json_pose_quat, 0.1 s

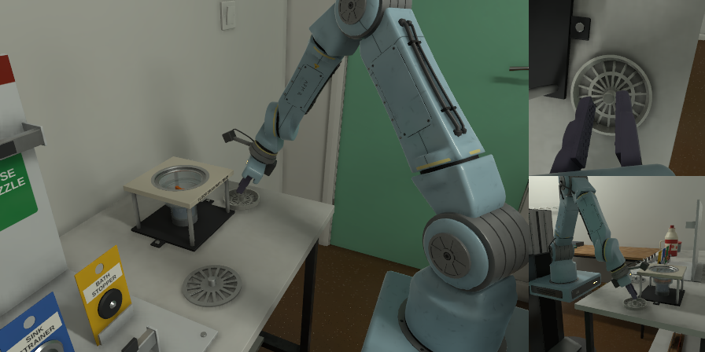R 562 -197 44, 46 17 -87, 33 -95 -1, 22. Camera 133 566 508, 39 -80 -45, -90 -44 0
{"arm": {"position": [0.562, -0.197, 0.044], "rotation": [0.046, -0.954, -0.159, -0.250], "gripper": 0.022}}

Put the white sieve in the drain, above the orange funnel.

{"arm": {"position": [0.562, -0.197, 0.025], "rotation": [0.047, -0.954, -0.158, -0.250]}}
